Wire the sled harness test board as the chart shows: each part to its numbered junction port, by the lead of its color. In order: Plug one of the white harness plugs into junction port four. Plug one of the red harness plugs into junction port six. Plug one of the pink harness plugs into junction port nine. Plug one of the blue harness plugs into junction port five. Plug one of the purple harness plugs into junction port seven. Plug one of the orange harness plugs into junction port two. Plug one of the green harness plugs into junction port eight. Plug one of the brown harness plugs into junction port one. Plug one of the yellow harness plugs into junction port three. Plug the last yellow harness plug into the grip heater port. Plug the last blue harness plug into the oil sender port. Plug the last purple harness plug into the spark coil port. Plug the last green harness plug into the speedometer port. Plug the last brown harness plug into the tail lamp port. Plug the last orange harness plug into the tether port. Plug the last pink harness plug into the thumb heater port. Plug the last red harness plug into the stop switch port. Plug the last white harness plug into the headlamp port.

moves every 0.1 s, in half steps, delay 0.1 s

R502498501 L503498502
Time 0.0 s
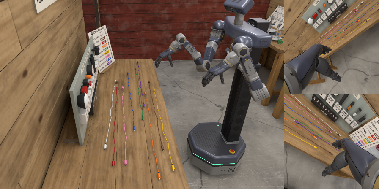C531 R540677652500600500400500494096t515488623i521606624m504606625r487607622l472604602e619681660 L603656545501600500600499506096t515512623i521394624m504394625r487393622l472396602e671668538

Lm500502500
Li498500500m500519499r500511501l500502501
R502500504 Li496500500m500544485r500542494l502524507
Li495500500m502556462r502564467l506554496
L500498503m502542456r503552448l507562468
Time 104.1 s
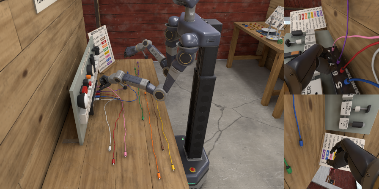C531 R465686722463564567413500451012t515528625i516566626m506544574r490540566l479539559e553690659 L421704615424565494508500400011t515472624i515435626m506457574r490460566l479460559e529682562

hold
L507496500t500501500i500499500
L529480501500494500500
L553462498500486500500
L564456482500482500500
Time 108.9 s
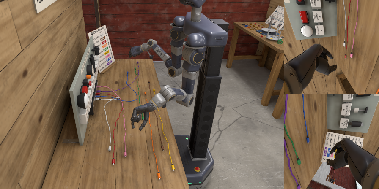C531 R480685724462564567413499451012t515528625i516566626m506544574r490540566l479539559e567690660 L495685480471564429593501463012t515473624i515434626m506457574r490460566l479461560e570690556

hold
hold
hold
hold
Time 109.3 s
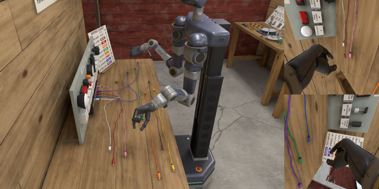C531 R476687723463564567413501451012t515528625i516566626m506544574r490540566l479539559e566690661 L491686480472565429593499463012t515473624i515434626m506457574r490460566l479461560e569690556

hold
hold
hold
hold
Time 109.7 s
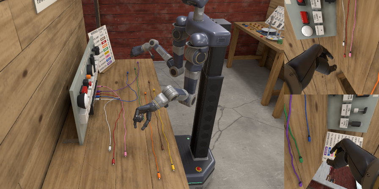C531 R478686724463564567413500451012t515528625i516566626m506544574r490540566l479539559e566690661 L493685480472565429593500463012t515473624i515434626m506457574r490460566l479461560e569690556

R510504468500504500500
R523508433500508500500
R526510411500508500500
R526510404500510500500 L504500498
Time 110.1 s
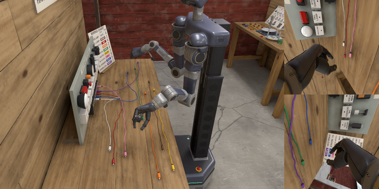C531 R480687714465564568411500454012t515528625i516566626m506544574r490540566l479539559e576689653 L493685480472565429593500463012t515473624i515434626m506457574r490460566l479461560e569690556

R526514401500512500500
R526514401500510500500
R526514401500510500500e571472469
R528514402500512500500e563472481
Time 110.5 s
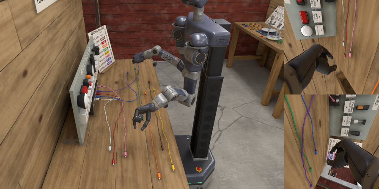C531 R486690692471564571408500461012t515528625i516566626m506544574r490540566l479539559e593684645 L493686480472565429593500463012t515473624i515434626m506457574r490460566l479461560e569690556

R528512402500512500500e552476495
R528512402500510500500e540482499
R526514404500510500500e525490506
R525514402500512500500e509498511
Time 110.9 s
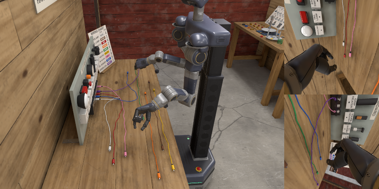C531 R492693669477564573405500469012t515528625i516566626m506544574r490540566l479539559e602680645 L493686480472565429593500463012t515473624i515434626m506457574r490460566l479461560e569690556

R525514402500512500500e494504508
R526512404500512500500e483510503
R528512402500512500500e473514496
R528514402500512500500e470512484
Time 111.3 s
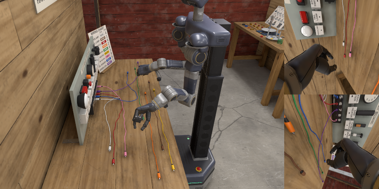C531 R497696647483564575403500478012t515528625i516566626m506544574r490540566l479539559e599681645 L493686480472565429593500463012t515473624i515434626m506457574r490460566l479461560e569690556

R526516408500510500500e468510475
R523522416500510500500e469506471
R517534438498510499500e473504476
R510546461497510500500e482502485
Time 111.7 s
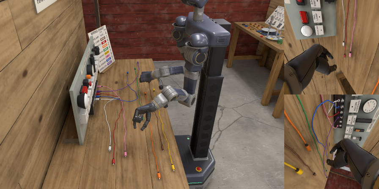C531 R503701627489564576401500486012t515528625i516566626m506544574r490540566l479539559e593683640 L493686480472565429593500463012t515473624i515434626m506457574r490460566l479461560e569690556

R505552482499510502500e489502492
R502548497500508500500e493500495
R502530501
R502512501
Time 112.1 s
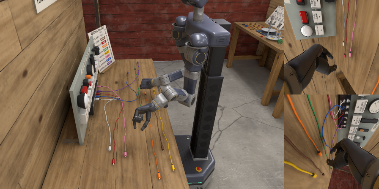C531 R503711624494564577400500493012t515528625i516566626m506544574r490540566l479539559e591683638 L493686480472565429593500463012t515473624i515434626m506457574r490460566l479461560e569690556

hold
hold
R502500501
hold
hold
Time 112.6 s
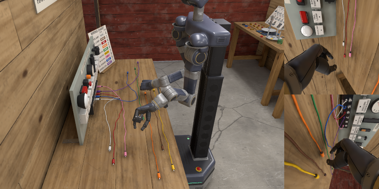C531 R503712624494564577400500493012t515528625i516566626m506544574r490540566l479539559e591683639 L493686480472565429593500463012t515473624i515434626m506457574r490460566l479461560e569690556

hold
hold
R502500504
R501500506
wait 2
R503498502
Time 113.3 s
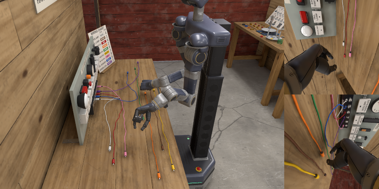C531 R503712624494564577400500493012t515528625i516566626m506544574r490540566l479539559e591683639 L493686480472565429593500463012t515473624i515434626m506457574r490460566l479461560e569690556

hold
R502502501
R502514501
R502528501
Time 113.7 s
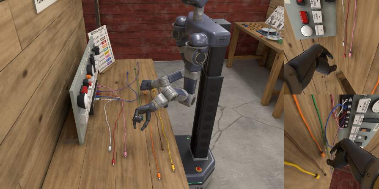C531 R504714624494564577400500493012t515528625i516566626m506544574r490540566l479539559e591683639 L493686480472565429593500463012t515473624i515434626m506457574r490460566l479461560e569690556

R503530502
R503526502
R502522501
R502516501
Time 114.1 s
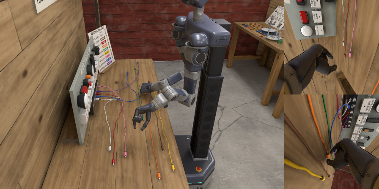C531 R504720624494564577400500493012t515528625i516566626m506544574r490540566l479539559e590684640 L493686480472565429593500463012t515473624i515434626m506457574r490460566l479461560e569690556

R502508501
hold
hold
Rt500506500i500495500
Ri500494500
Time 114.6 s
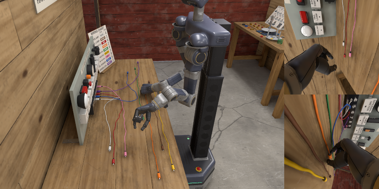C531 R504721624494564577400500493012t514528625i515566626m506544574r490540566l479539559e590684640 L493686480472565429593500463012t515473624i515434626m506457574r490460566l479461560e569690556

Rt501507500i501493500
Rt501506499i501492499
R503502502498500499500t500506499i501491499
Rt500506500i501491499
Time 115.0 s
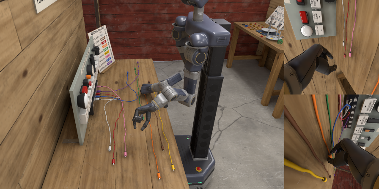C531 R503720624494564577400499492003t515535625i515561627m506544574r490540566l479539559e590684640 L493686480472565429593500463012t515473624i515434626m506457574r490460566l479461560e569690556

Rt501505498i502491497m500500499r500500499
Rt502511496i503485494m500500497r500500497l500500498
Rt503517493i504480492l501500497
Rm500500497r500500497
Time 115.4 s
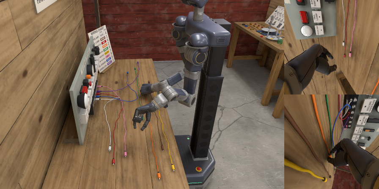C531 R503720624494564577400499492001t515536624i516560626m506544572r490540564l479540558e590684641 L493686480472565429593500463012t515473624i515434626m506457574r490460566l479461560e569690556

Rt502516494m500500497r500500497l501501498
Rm500500497l500500498
Rm500500497r500500497l500500498
hold
Rm500500497r500501497l500501498
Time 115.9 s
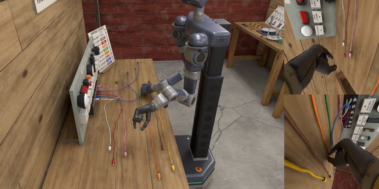C531 R503720624494564577400499492000t515537624i517560626m506544568r490540560l479540554e590684641 L493686480472565429593500463012t515473624i515434626m506457574r490460566l479461560e569690556

R504502501
R504490501
R504476501t502515495m500500497r500501498l500501498
R502452501t502513496i501483494
R502436501t502508498i500489496
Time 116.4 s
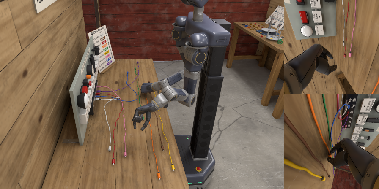C531 R504717624494564576400500492001t515536624i518559626m506544564r490542557l478541552e591683639 L493686480472565429593500463012t515473624i515434626m506457574r490460566l479461560e569690556

R500430503t502507498i500491497m500501499r499501499e502496487
R502436504e495498489
R503462502t501509497r500501500e497500493
R502486501m500500501
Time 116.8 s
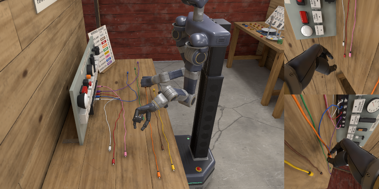C531 R504703624494565576400500492002t516535625i516559626m506545563r490542556l478542551e591683637 L493686480472565429593500463012t515473624i515434626m506457574r490460566l479461560e569690556

hold
hold
hold
hold
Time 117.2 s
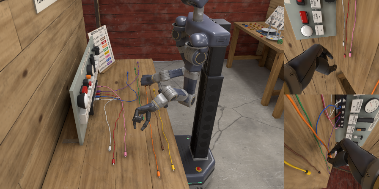C531 R504702624494564576400500492002t516535624i516559626m506545564r490543556l478542551e591683637 L493686480472565429593500463012t515473624i515434626m506457574r490460566l479461560e569690556

Re488508514
hold
hold
hold
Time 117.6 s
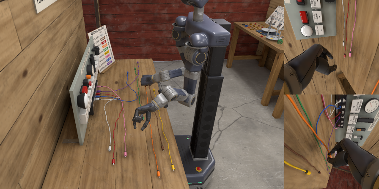C531 R504702624494564576400500492002t516535624i516559626m506545564r490543556l478542551e589684638 L493686480472565429593500463012t515473624i515434626m506457574r490460566l479461560e569690556

hold
B502504500
B509515500
B517528500
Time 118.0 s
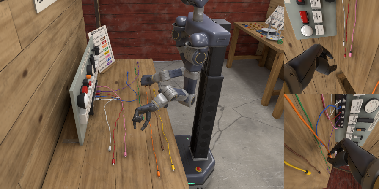C531 R503702622494565576400500492002t516535624i516559626m506545564r490543556l478542551e588684635 L492685478472564429593500463012t515473624i515434626m506457574r490460566l479461560e568690553

B523539500
B526544500
B526542500
B522535500
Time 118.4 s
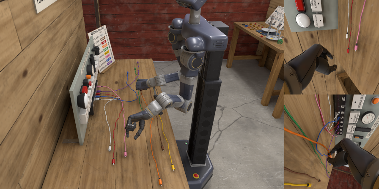C531 R492702601494564577400500492002t516535624i516559626m506545564r490543556l478542551e578684617 L482686457472565429593500463012t515473624i515434626m506457574r490460566l479461560e558690535

B514523500
B506509500
hold
hold
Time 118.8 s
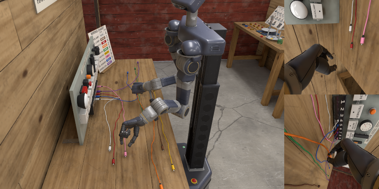C531 R489702596494564576400500492002t516535624i516559626m506545564r490543556l478542551e575684611 L479685452472565429593500463012t515473624i515434626m506457574r490460566l479461560e555690529

hold
hold
hold
hold
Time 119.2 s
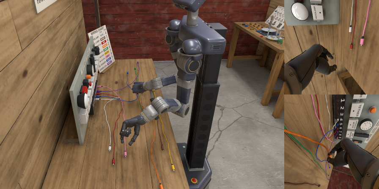C531 R489702596494564576400500492002t516535624i516559626m506545564r490543556l478542551e575684611 L478686452472565429593500463012t515473624i515434626m506457574r490460566l479461560e555690528

hold
hold
hold
hold
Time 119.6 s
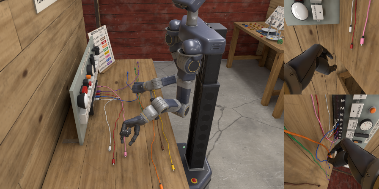C531 R489702596494564576400500492002t516535624i516559626m506545564r490543556l478542551e575684611 L479686452472565429593500463012t515473624i515434626m506457574r490460566l479461560e555690528

R483494503500488500500
R467488506500474500500
R456486511500468500500
R451484510500464500500t500511497i501490497
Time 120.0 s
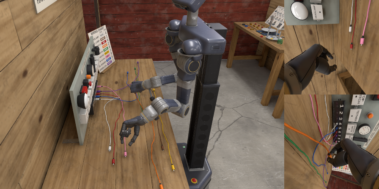C531 R482700597482564575403500477002t516535624i516559626m506545564r490543556l478542551e572686616 L479686452472565429593500463012t515473624i515434626m506457574r490460566l479461560e555690528

R448484508499464502500t500512496i501488496m500500499
R450486501499462502500t500514495i502486495
R451490493500462500500t501515495i503485495
R454494482500462500500t502516495i503483494r499500499e468508531
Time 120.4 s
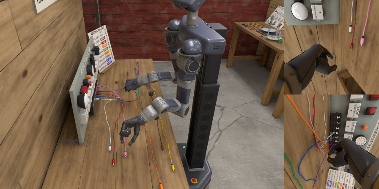C531 R470698597462564567413501450001t515536624i516559626m506545563r490543556l478542551e566689625 L479686452472565429593500463012t515473624i515434626m506457574r490460566l479461560e555690528

R457498474497462500500t502517494i503482493
R457500470497462500500
R457502467500462500500
R458504466500462500500
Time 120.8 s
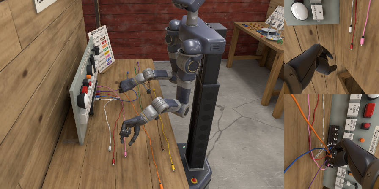C531 R459698590445564553431501427001t515536624i516559626m506545563r490543556l478542551e563689625 L479686452472565429593500463012t515473624i515434626m506457574r490460566l479461560e555690528

R457504467500462500500
R457504467499462502500
R456504469497462500500
R456504469498462499500
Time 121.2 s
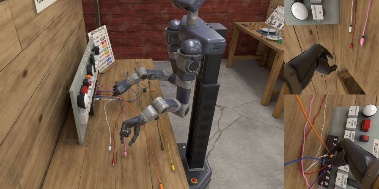C531 R449699582432565535454501411001t515536624i516559626m506545563r490543556l478542551e560688617 L479686452472565429593500463012t515473624i515434626m506457574r490460566l479461560e555690528

R456504469500462500500e466488447
R455504471499462502500e463484442
R460504477499466502500e461480438
R464504485500468500500e461460409
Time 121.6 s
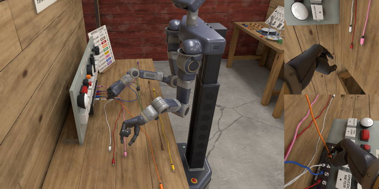C531 R438700574425564516480501402001t515536624i516559626m506545563r490543556l478542551e552685604 L479686452472565429593500463012t515473624i515434626m506457574r490460566l479461560e555690528

R469502493499474502500e462422366
R485502490499482502500e468404368
R502504490500490500500t502516495i502484494r500501500e483438427
Rt502514496i502485495e493480478
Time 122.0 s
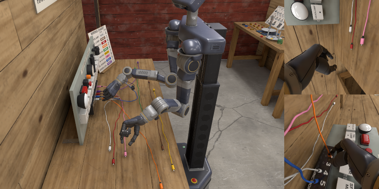C531 R434701572423564504494500400001t515536624i516559626m506545563r490543556l478542551e546669581 L478686452472565429593500463012t515473624i515434626m506457574r490460566l479461560e555690529

Rt501509497i501490497
Rt501508498i501492498
hold
Rm500500501
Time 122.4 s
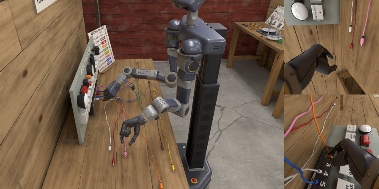C531 R434701572423564505494500400002t515535625i515559626m506545563r490543556l478542551e546669580 L479686452472565429593500463012t515473624i515434626m506457574r490460566l479461560e555690528

Rr500499501
hold
hold
hold
R534480504
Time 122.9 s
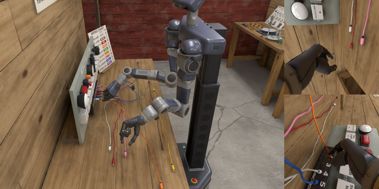C531 R434701572423564505494500400002t515535625i515559626m506545564r490542557l478542551e546669580 L479686452472565429593500463012t515473624i515434626m506457574r490460566l479461560e555690528

R566460507
R577450508t501509497i502490497
R577452508t501511496i502488496r500501499e561492497
R576454507t501513496i502486495m500500499e561488497
